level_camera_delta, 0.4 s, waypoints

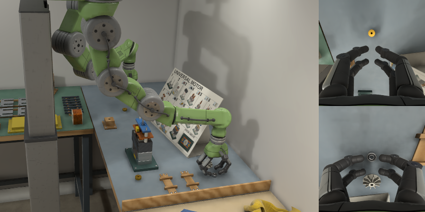R 279 898 1333, 0 100 0, -95 0 -31, 30, tips 18 -23 131, 18 23 130, -18 23 130, -18 -23 130. L -113 793 1843, 0 100 0, 95 0 30, 14, tips 18 15 147, 18 -15 146, -18 -15 147, -18 15 147. Base. Camera 1703, 3 42 91, 100 -7 0

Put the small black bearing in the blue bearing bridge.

R500509500500501500499t500500500i500499500m500500500r500500500 L500500500499499500499t500500500i500500501m500500500r500500500 B500500500
